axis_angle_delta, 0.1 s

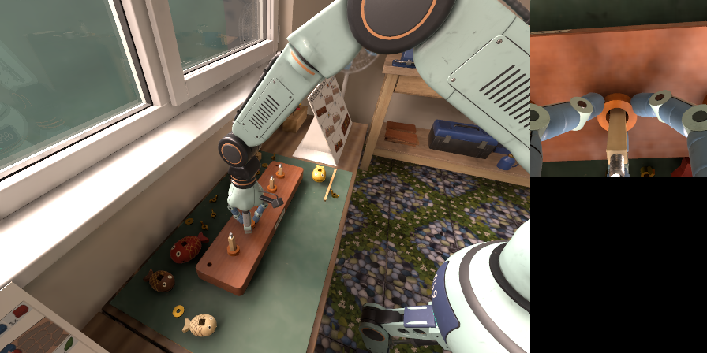R 517 -26 68, -2 -1 -100, 55 83 -2, 25, tips 0 -22 146, 18 10 146, -18 10 146. Base. Camera 291 363 592, 32 -71 -63, -92 -40 -1

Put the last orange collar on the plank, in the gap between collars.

position: 0.0 0.1 -0.3; rotation: -0.06 -1.00 -0.03 0.2; gripper: 2.3; thumb: 0.0 -0.1 0.0; index: 0.1 0.1 0.0; middle: -0.1 0.1 0.0
